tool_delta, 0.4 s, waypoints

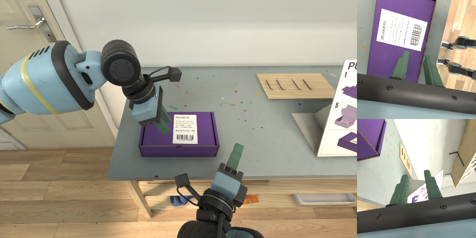R 141 385 214, 49 2 87, 1 -100 2, 30. L -34 384 303, 38 93 0, 0 0 -100, 30. Base. Head 0 50. Camera 525, 0 76 65, 100 0 0

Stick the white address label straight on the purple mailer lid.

R501500500 L456505460500500498501 B500500500
